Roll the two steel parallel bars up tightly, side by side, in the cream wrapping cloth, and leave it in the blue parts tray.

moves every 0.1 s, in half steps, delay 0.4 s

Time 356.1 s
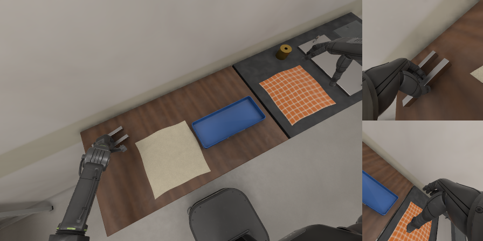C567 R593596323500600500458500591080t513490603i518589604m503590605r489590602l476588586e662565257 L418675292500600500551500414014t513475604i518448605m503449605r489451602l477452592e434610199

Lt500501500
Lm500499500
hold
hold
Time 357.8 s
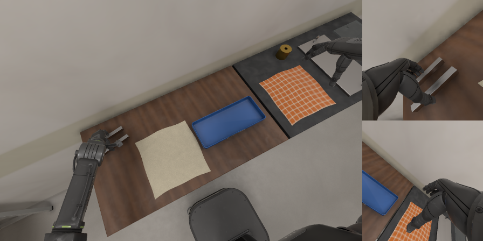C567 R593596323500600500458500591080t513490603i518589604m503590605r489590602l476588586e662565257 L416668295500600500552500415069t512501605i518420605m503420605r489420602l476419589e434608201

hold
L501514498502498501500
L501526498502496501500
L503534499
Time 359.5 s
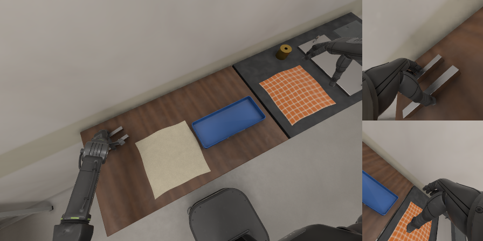C567 R593596323500600500458500591080t513490603i518589604m503590605r489590602l476588586e662565257 L415675297500600500555500416066t512500605i518421605m503422605r489423602l477421590e436612205

Lt501476499i499512501m500507500r500504500
Lt501479498i500511500
Lt501482496i500516498m500510499r500504500l500501499
Lt500486496i500518496m500512498r500503500l500507499
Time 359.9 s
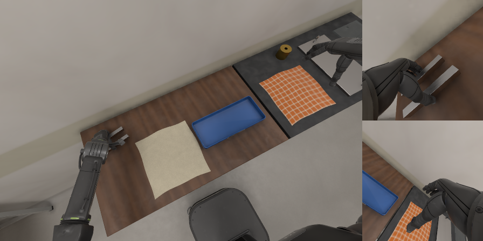C567 R593596323500600500458500591080t513490603i518589604m503590605r489590602l476588586e662565257 L415675297500600500555500416061t513497605i518423605m503424605r489425602l477427592e436612205

Lt500488496i500518496m500513498r500503500l499512499
Lt500488496i500518496m500510499r500503500l499511499
Lt501486495r500503500l500507499
Lt501483495i500515497r500503500
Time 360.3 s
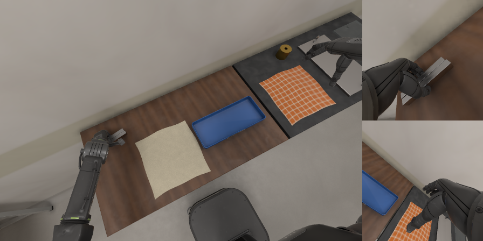C567 R593596323500600500458500591080t513490603i518589604m503590605r489590602l476588586e662565257 L415675297500600500555500416028t514475603i517435605m503433605r489430602l478429593e436612205

Li499513497m500506499r500503500l500502500
Lr500503500l500501500
Li499514496r500503500
Lr500503500
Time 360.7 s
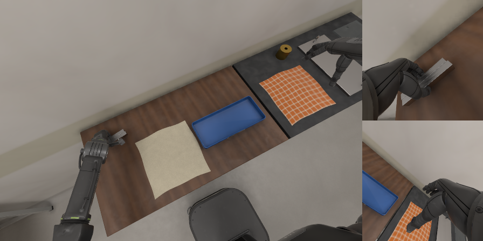C567 R593596323500600500458500591080t513490603i518589604m503590605r489590602l476588586e662565257 L415675297500600500555500416026t513477603i518439605m503439605r489434602l477441592e436612205

Lr500503500
Lr500503500
hold
Lr500503499l500501500
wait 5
Lm501506498l499501500
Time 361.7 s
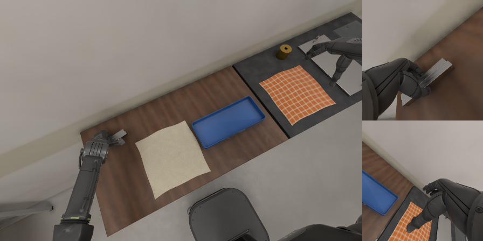C567 R593596323500600500458500591080t513490603i518589604m503590605r489590602l476588586e662565257 L415675297500600500555500416026t513477604i517439605m504439605r489439602l476442592e436612205

Lr501502500
Ll500501500
Lm500506498
Ll501500500
hold
Ll500501500
Ll499501500
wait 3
Ll501500500
hold
hold
Lr500503499l500501500
hold
Lm500507498
Li500513497r500502500
hold
hold
Lt501483495
Lr500503499
hold
hold
Lr500502500
hold
hold
Lr500503499
hold
L502490496
L502470496r500502500
L509450496e494474495
L536440487502502501500t501479493i500515496m500509497l500502500
L570448478500506500500
L601466467500510500500r500502499
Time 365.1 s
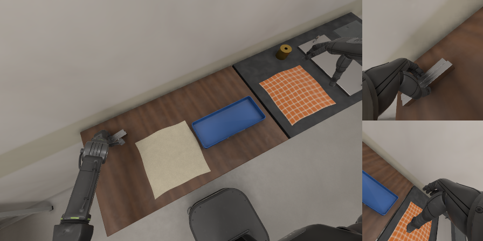C567 R593596323500600500458500591080t513490603i518589604m503590605r489590602l476588586e662565257 L415675297500600500555500416026t513478604i517439605m503439605r489439602l477442592e436612205

L619482463500512500500l500502500
L629494461500512500500
L629498459498512499500t502478493r500501500
L631498460498514499500
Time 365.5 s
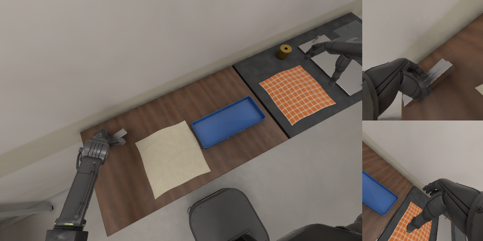C567 R593596323500600500458500591080t513490603i518589604m503590605r489590602l476588586e662565257 L420667296499600501554501416026t513479604i518441605m503441605r489440602l477444592e434607201

L630498457498514499500e502500505
L630498457499514497500e504500513
L629500459499512497500
L627502460501512498500
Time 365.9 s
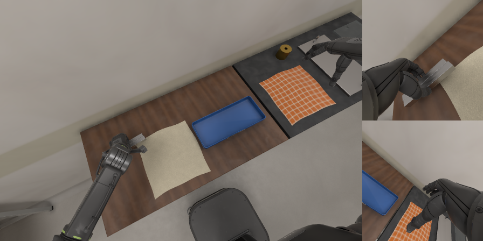C567 R593596323500600500458500591080t513490603i518589604m503590605r489590602l476588586e662565257 L441666289499600501548501412026t513479604i518441605m503441605r489440602l477446592e433607196

L620510463500510500500
L602518468t501477493
L578522475498504499500
L547516484
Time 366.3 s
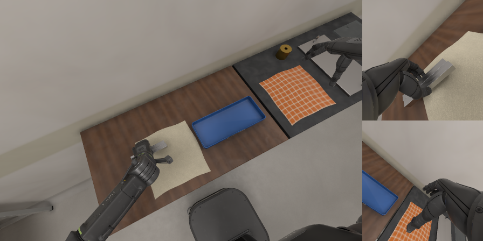C567 R593596323500600500458500591080t513490603i518589604m503590605r489590602l476588586e662565257 L464666283499600501541501409026t513479604i518441605m503441605r489440602l477446592e433608197

hold
hold
hold
hold
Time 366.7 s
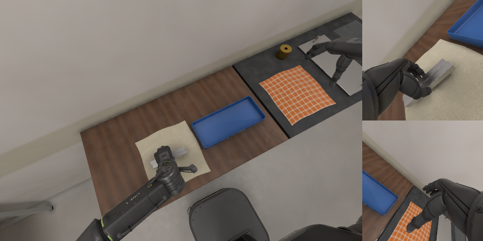C567 R593596324500600500458500591080t513490603i518589604m503590605r489590602l476588586e662565257 L483670277499600501537501407026t513479605i518441605m503441605r489440602l477446592e436613204

hold
hold
hold
hold
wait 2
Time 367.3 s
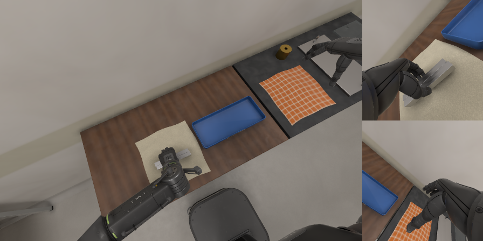C567 R593596324500600500458500591080t513490603i518589604m503590605r489590602l476588586e662565257 L485671276500600500536500407026t513479605i518441605m504441605r489440602l477446592e437614205

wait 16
Lm501508497
hold
L501498498
L500508500
L499516502
L497514501e501502503
L498506499t500485496i499509498m500505499e501500503
Lt500496500i500502500m500501500r500501500e499496502
Lt500501500i500499500m500499500r500499500l500499500
Lt500501500i500499500m500498500r500498500l500498500
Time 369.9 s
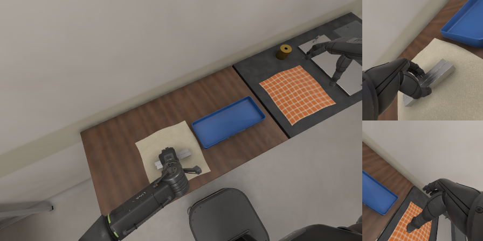C567 R593596323500600500458500591080t513490603i518589604m503590605r489590602l476588586e662565257 L485673277500600500536500407026t513479605i518441605m504441605r489440602l477446592e437615205

Lt500501500i500498500m500498500r500497500l500497500
Lt500502500i500498500m500497500r500497500l500497500
Lt500508499i500494500m500494500r500494500l500491500
Lt500506499i500496500m500496500r500496500l500489500
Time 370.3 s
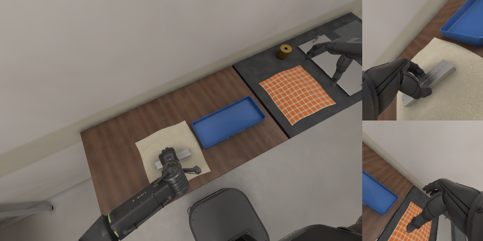C567 R593596323500600500458500591080t513490603i518589604m503590605r489590602l476588586e662565257 L485674277500600500536500407029t513481605i518440605m504440605r489440602l477445592e437615206

Lm500498500r500498500
Lt500501500
Lt500499500
Lt500499500
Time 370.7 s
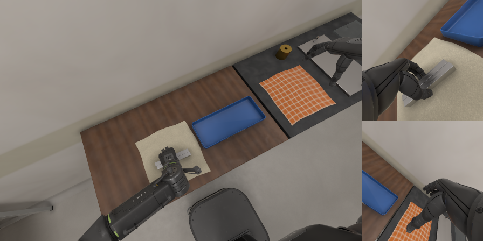C567 R593596323500600500458500591080t513490603i518589604m503590605r489590602l476588586e662565257 L485674277500600500536500407038t513486605i518435606m504435605r489435602l477439592e437614206

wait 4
L499500497
hold
hold
hold
R505542503497500514500t500504501i500496501m500496500r500496500l500497502 L499470497
R511584508494498529500t500509501i500491501m500491500r500491500l500493504 L499444497t500497500i500503500m499503500r500503500l500502500e492464498
R517612511494498537500t500511501i500488501m500488500r500488500l500491504 L497440492501510498500i500502500m500501500r500504500l500504500e488456485
R515614510494496537500t500513500i500488500m500488500r500488500l501490504e529732531 L498456486500522500500t499500500r500501500l500501500
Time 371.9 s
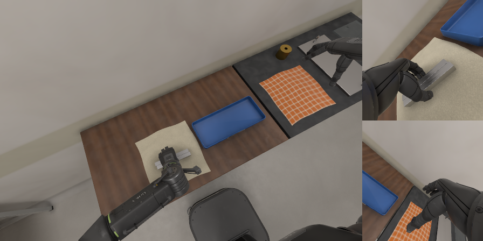C567 R593596323500600500458500591080t513490603i518589604m503590605r489590602l476588586e662565257 L485674277500600500536500407040t513487604i518434606m504434605r489434602l477432592e437615206

R507616508494496537500t500511500i500489500m500488500r500488500l501491503e503752520 L491476478500532500500t500498500i500502500m500501500r500502500l500502500
R507622508491498538500t500511500i500489500m500488500r500488500l500490501e487722491 L489488474500540500500t501489499i499507499m500503500
R509624505490500540500t500512500i500489500m500488500r500488500l500488500e485670460 L485496472500544500500t500498500i500502500
R506620501493500539500i500497500m500499500r500495500l500495500e480638447 L486498470500548500500i500499500
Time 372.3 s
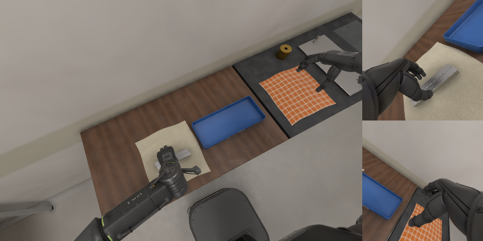C567 R595610325484599497458496590066t513500605i518578606m503579605r490579602l476580590e668581259 L484666276500600501534500406037t513485604i518436606m503436605r489437602l477435592e436610205

R490602488496490529500t500499500i500499500m500499500r500499500e482598457 L487498468500548500500i500498500
R466578474502478513500t500501500i500498500m500497500r500498500l500498500 L487498468501548498500i500499500
R443554457508466497500t501510498i500493499m500496499 L486498470501546498500
R425534445514462489500t500501500i500498500m500499500r500499500l500501500 L486498470500546500500
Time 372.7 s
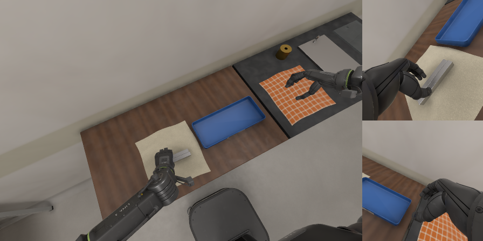C567 R595631327460591491457490590038t513514605i518564606m503565605r490565602l477566592e668621259 L483664272500600500510500400028t513480604i518440605m504438605r489438602l477436592e433606196

R415524438515458488500t499500500m500499500l500499500 L486498470500546500500
R412522434515458488500t499497500i500501500r500499500l500499500 L488498471500548500500
R413522432514458487500t500499500r500499500 L489498474500548500500
R413520432515458488500m500499500 L489500474500548500500
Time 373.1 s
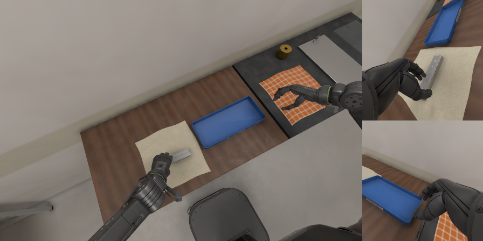C567 R589645322455588486446485583029t513519604i518560605m503563605r490562602l477564592e665634253 L481664267500600501480501402032t513483604i518439605m504438605r489438602l477436592e431604186

R413520432515458488500 L489500474500548500500
R412520432515458488500 L491502475500548500500
R412520432515458488500 L489500474500546500500
R412520432514458487500 L489502469500542500500
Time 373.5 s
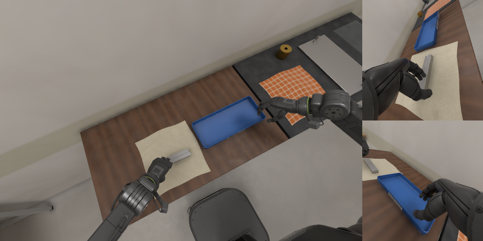C567 R574650311466593485426484565032t512517604i518561605m503562605r490562602l477564592e663634257 L478664262500600501453501412032t513483604i518438605m504438605r489438602l477436592e431603180

R412520432514458487500e424532551 L483510455500530500500
R412520432515456488500e428512557 L475522440
R413522430515458488500e427500559 L474538437
R414522431515458488500e420490562 L480548451
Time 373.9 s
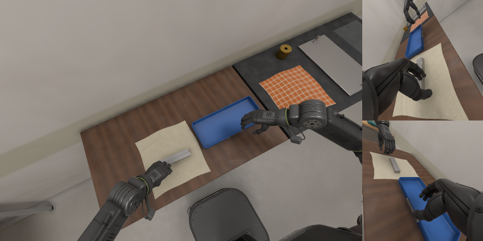C567 R558654299477596486411485542032t513517604i518561605m503562605r490562602l477564592e655638265 L476664258500600501430501429032t513483604i518438605m504438605r489438602l477436592e431602176

R415522433515458488500e415482564 L490548472
R416522436515458488500e409478563 L496540487
R421522439513462489500e406478555 L500526496
R427524442512468490500e408484542
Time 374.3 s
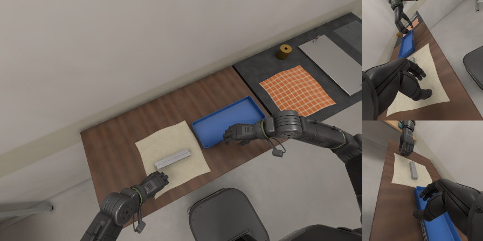C567 R543658287488599491402490516032t513517604i518561605m503562605r490562602l477564592e642642274 L472669248500600501423501436032t513483604i518438605m504438605r489438602l477436592e431603168

R432526444508478493500e415498525
R435532448e422502516
R445540458e441508505 L503498499500502500500
R461548471e463514497
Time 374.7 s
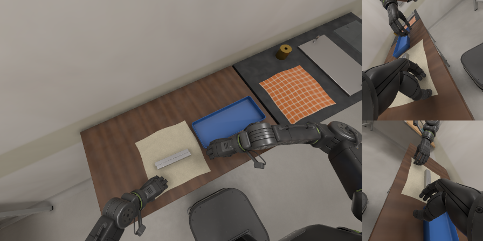C567 R528663275498600497400497491032t513517604i518561605m503562605r490562602l477564592e626639285 L471675246500600501423501436032t513483604i518438605m504438605r489438602l477436592e432605166

R481546485
R495538493
R502524496
hold
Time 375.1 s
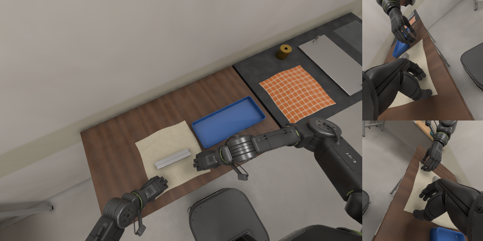C567 R517669267501600500401501484032t513517604i518561605m503562605r490562602l477564592e612639289 L471675246500600501423501437032t513483604i518438605m504438605r489438602l477436592e432605167

hold
Ri500501500
hold
Rt500501500
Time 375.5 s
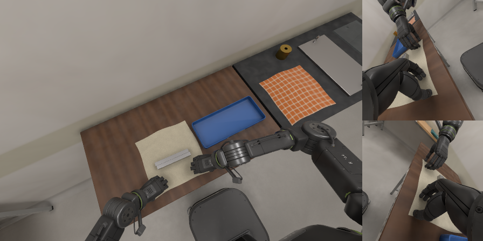C567 R515676266500600500401500484032t513517604i518561605m503562605r490562602l477564592e610642287 L471675246500600501422501437032t513483604i518438605m504438605r489438602l477436592e432605167

hold
hold
L504498500
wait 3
R498502499m500499500r500499500l500499500 L504498502t500499500i500501500m500501500r500501500l500501500
R496504498t500505500i500496500m500495500r500495500l500495500 L505498503t500495500i500505500m500505500r500505500l500505500
R496504498 L505498503
